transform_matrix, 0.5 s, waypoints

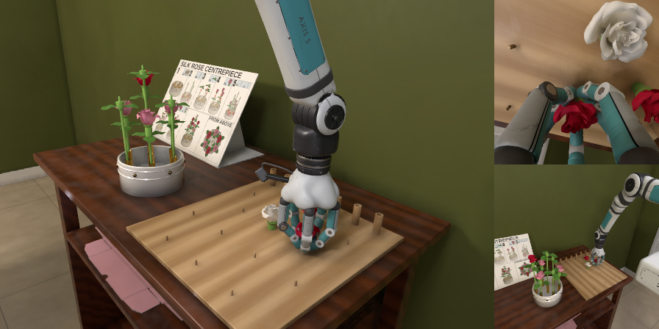R 623 -109 25, 0 0 -100, 84 -55 0, 9, tips 0 -12 145, 12 -4 145, 7 11 145, -7 10 146, -11 -3 145. Base. Camera 135 -471 418, 63 69 -37, 75 -66 3
matrix: 0.545 0.838 -0.003 0.623 0.838 -0.545 -0.005 -0.109 -0.006 0.000 -1.000 0.025; gripper: 0.009; thumb: 0.000 -0.012 0.145; index: 0.012 -0.004 0.145; middle: 0.007 0.011 0.145; ring: -0.007 0.010 0.146; little: -0.011 -0.003 0.145
base: 0.000 0.000 0.000

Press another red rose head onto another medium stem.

matrix: 0.545 0.838 -0.004 0.623 0.838 -0.545 -0.004 -0.109 -0.006 -0.001 -1.000 0.040; gripper: 0.029; thumb: 0.000 0.015 0.124; index: -0.025 0.008 0.109; middle: -0.015 -0.020 0.110; ring: 0.017 -0.022 0.108; little: 0.026 0.009 0.109
